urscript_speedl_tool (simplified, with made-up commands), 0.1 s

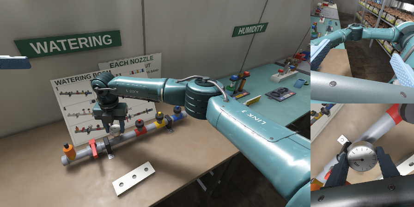R -161 437 405, 0 100 0, 100 0 -2, 49. L -228 100 193, 98 7 20, 20 0 -98, 110. Base. Camera 549, 0 60 80, 100 0 0

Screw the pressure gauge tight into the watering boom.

right: speedl(in_tool([0.000, 0.000, 0.000, 0.00, 0.01, 2.07]), a=5)
right: rq_move(149)
left: speedl(in_tool([0.000, 0.000, 0.000, 0.00, 0.00, 0.00]), a=5)
left: rq_move(0)
set_base([0.000, 0.000, 0.00])
